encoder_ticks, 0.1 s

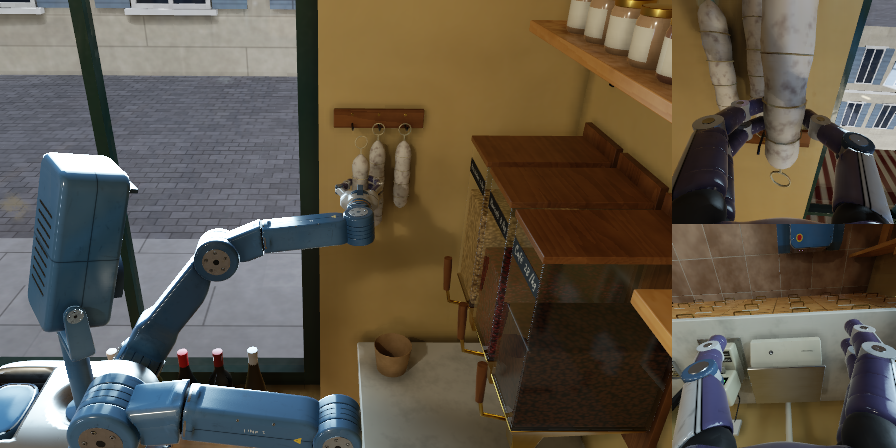R joints 162 0 79 0 -81 -90, 547 -225 343, 0 0 -100, 0 100 0, 126, tips 0 -75 146, 12 74 147, -12 74 147. L joints 149 12 54 -99 -80 -4, 610 567 602, 5 100 0, -100 5 0, 34, tips 0 25 145, 12 -26 146, -12 -25 146. Torso joints 741. Camera 539 -838 1236, 1 88 -47, 100 0 1
3886,2048,2949,2048,1121,1024,126,0,-75,146,12,74,147,-12,74,147,3743,2180,2657,922,1133,2003,34,0,25,145,12,-26,146,-12,-25,146,741

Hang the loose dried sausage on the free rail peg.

3886,2050,2949,2047,1121,1024,126,0,-75,146,12,74,147,-12,74,147,3751,2209,2628,902,1141,1974,19,0,-1,134,12,-4,139,-12,-4,139,741
